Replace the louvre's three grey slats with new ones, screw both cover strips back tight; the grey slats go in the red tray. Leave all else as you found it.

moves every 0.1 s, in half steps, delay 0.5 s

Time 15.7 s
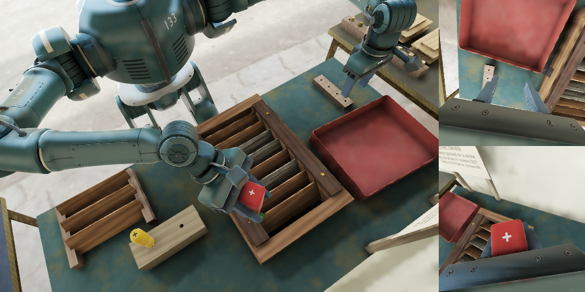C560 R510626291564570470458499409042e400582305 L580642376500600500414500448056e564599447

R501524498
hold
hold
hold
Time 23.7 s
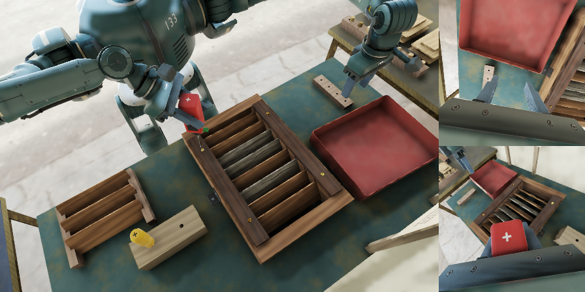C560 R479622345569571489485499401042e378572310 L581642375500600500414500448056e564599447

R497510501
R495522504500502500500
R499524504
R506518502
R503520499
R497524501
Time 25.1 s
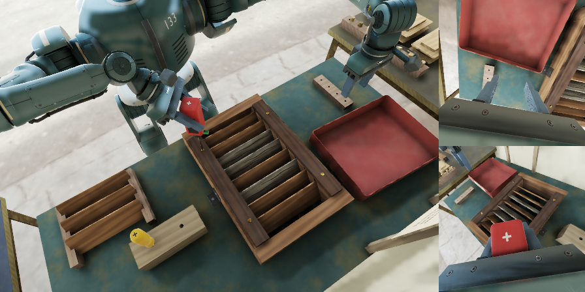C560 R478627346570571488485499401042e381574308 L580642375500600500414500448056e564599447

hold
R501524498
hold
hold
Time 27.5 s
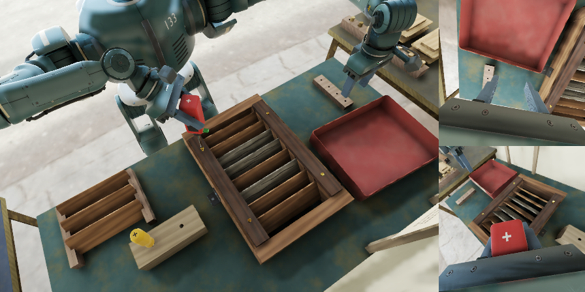C560 R479625346570571488485499401042e380573309 L581642375500600500414500448056e564599447

R549460528500506500500e563452521
R573474542499508502500e600454527
R590490549500510500500e622464534
R597498553500510500500e628472543
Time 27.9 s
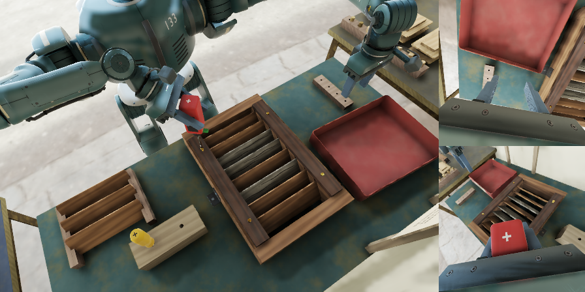C560 R479625346569571489484500401042e380573309 L581642375500600500414500448056e564599447

R597498556498510499500e621480550
R596498555499510497500e612486556
R596498555499510497500e604494563
R595502552500510500500e598502566
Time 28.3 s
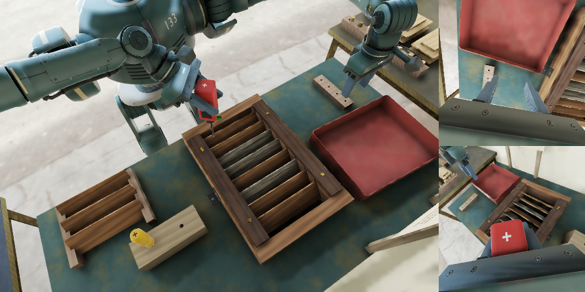C560 R493619354568572485479500402042e399564315 L581642375500600500414500448056e564599447

R591506552500508500500
R570512540
R544514525499502497500
R522510510
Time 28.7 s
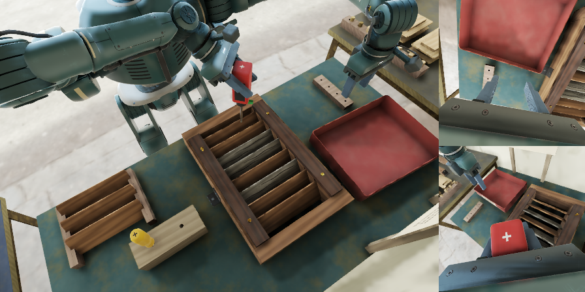C560 R514619366567571480472499404042e424561327 L581642375500600500414500448056e564599447

R511506505
R504502501
hold
hold
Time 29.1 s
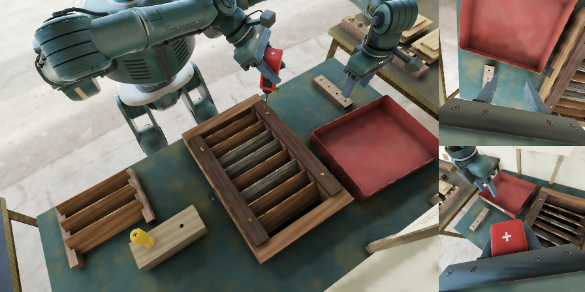C560 R529621375566571477468499405042e439564338 L581642375500600500414500448056e564599447

hold
hold
R495512504
R492522504502500501500
R498526503
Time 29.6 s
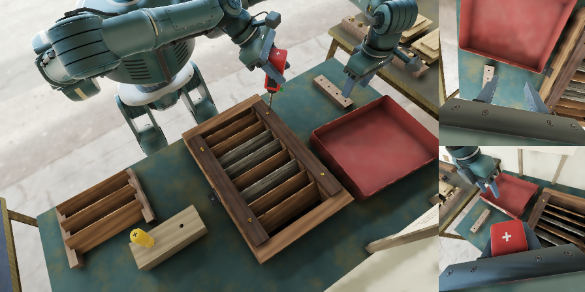C560 R530622375566571477468499405042e440564339 L581642375500600500414500448056e564599447

R503520499
R503522499
R497524501
R497526501
hold
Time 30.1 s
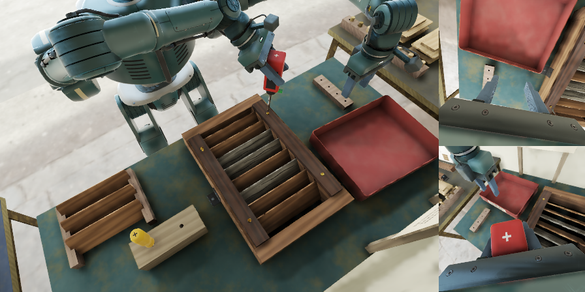C560 R530625376566571477468500405042e441565338 L581642375500600500414500448056e564599447

R500528500501500503500
hold
hold
R502526501
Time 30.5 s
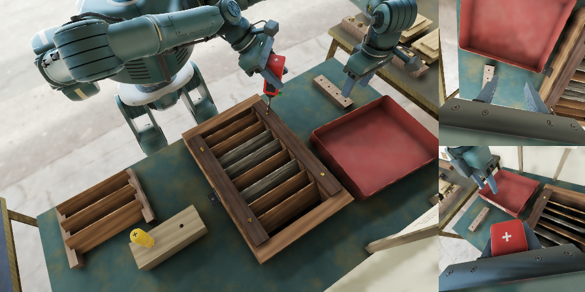C560 R530627376567571477468500405042e441566338 L580642375500600500414500448056e564599447

R502526501
R502524501
hold
hold
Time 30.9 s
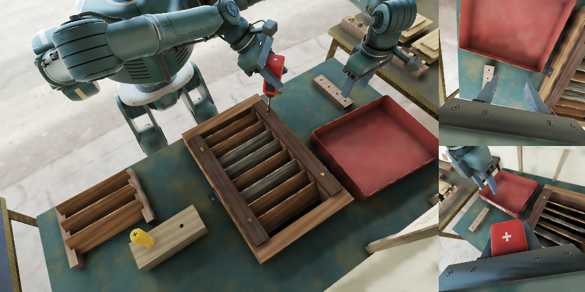C560 R530627376567571477467500406042e441566338 L580642375500600500414500448056e564599447

R500524500
hold
hold
hold
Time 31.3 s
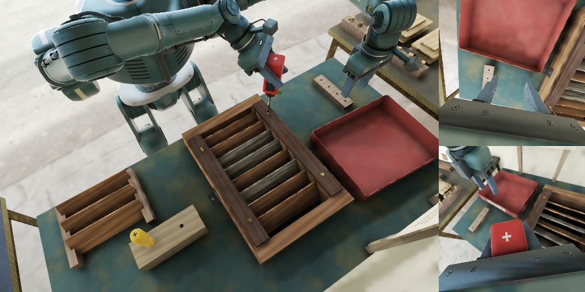C560 R530626376567571477467500406042e441566339 L580642375500600500414500448056e564599447

hold
R502528501
R502526501
R502526501
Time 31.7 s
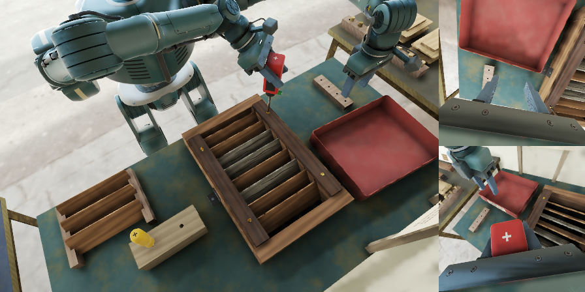C560 R530626376567571477467500406042e441566339 L580642375500600500414500448056e564599447

R502526501
R503526499
R502526501
R502526501
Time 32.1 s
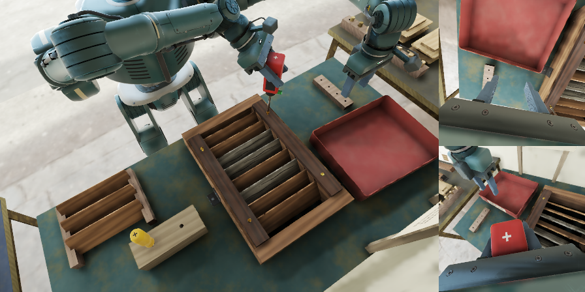C560 R530625376567571477467500406042e441565339 L580642375500600500414500448056e564599447

R502526501
hold
hold
hold
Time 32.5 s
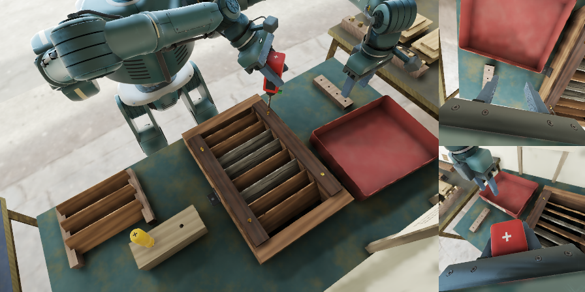C560 R530625376566571477467500406042e441565339 L580642375500600500414500448056e564599447

hold
hold
hold
R500508500
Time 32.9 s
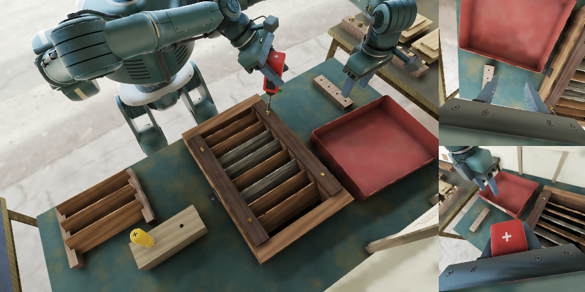C560 R530625376566571477467500405042e441565339 L580642375500600500414500448056e564599447

R501490498
R510470485
R521456466500502500500
R535470441500504500500
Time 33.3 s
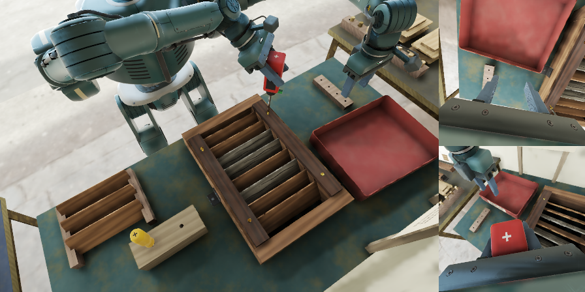C560 R530625376566571477467500406042e441565339 L580642375500600500414500448056e564599447

R545490422500504500500
R551498414500504500500
R552500412500504500500
R551500414498504499500
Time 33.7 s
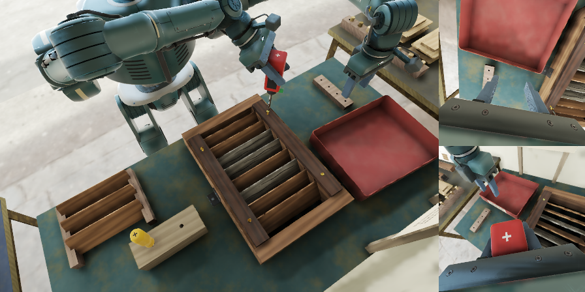C560 R531621374566572477467500405042e439565338 L581642375500600500414500448056e564599447

R551500414498504499500
R552498412500506500500
R551498414
R552504417498504499500
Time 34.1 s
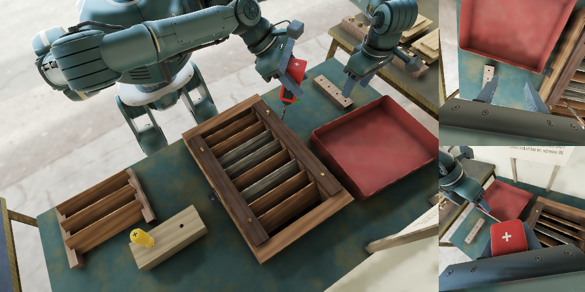C560 R542619357565572475464500407042e441571334 L581642375500600500414500448056e564599447

R548508422
R534512443
R522512464
R511508483
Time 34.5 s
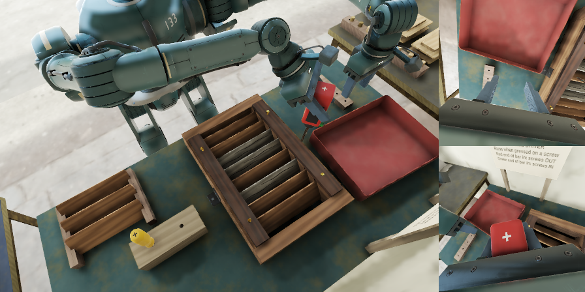C560 R553619338563572473461500408042e446579334 L581642375500600500414500448056e564599447

R506504494
R502500497500502500500
hold
hold
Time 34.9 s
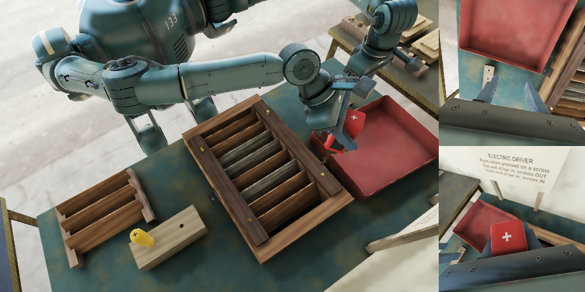C560 R562622323563572472460499408042e452587337 L581642375500600500414500448056e564599447

hold
hold
R493510503501498498500
R488520504502498497500
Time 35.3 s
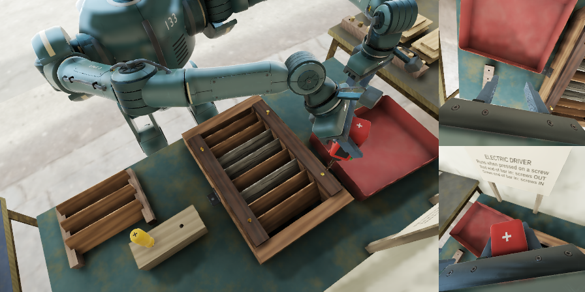C560 R563623322563572471459499409042e453589338 L581642375500600500414500448056e564599447

R491522499
R501518498
R503522499
R499524502
R499526502
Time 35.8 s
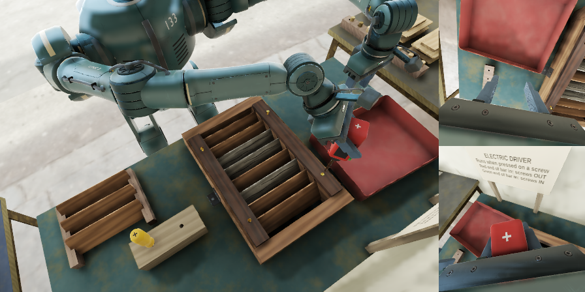C560 R562625322564571472460500408042e451589335 L581642375500600500414500448056e564599447

hold
hold
hold
R503528502
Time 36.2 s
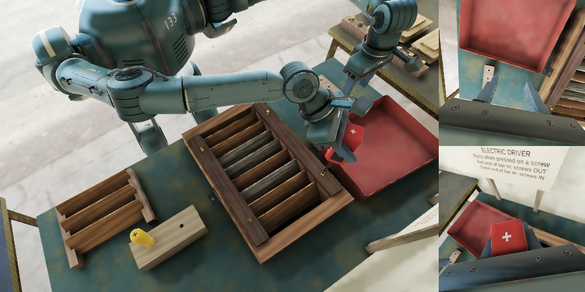C560 R562627322565571472460501409042e451590335 L580642375500600500414500448056e564599447

hold
hold
R504528501
R504526501
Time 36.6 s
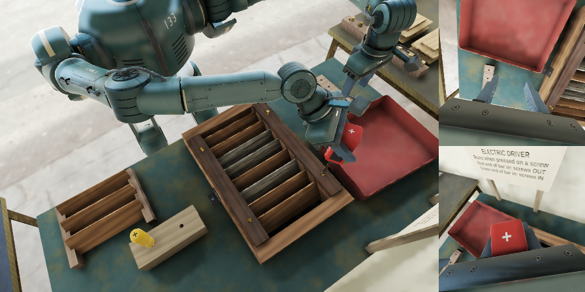C560 R561627322565570472460501409042e451589334 L580642375500600500414500448056e564599447

hold
R505526503
R505526503
R503526502
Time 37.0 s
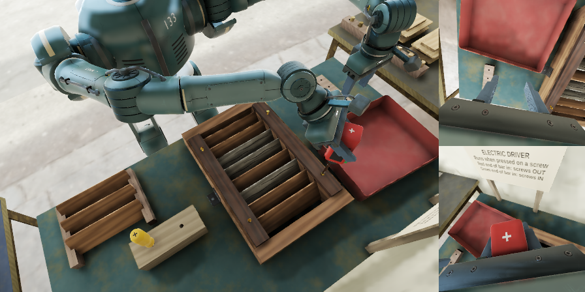C560 R561626322565570472460501409042e451589334 L580642376500600500414500448056e564599447

R503526502
hold
hold
hold
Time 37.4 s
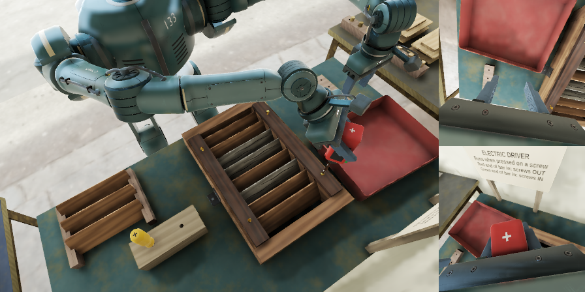C560 R561626322565570472459501409042e451589335 L580642375500600500414500448056e564599447

R504528501
R504526501
R504526501
R505526503
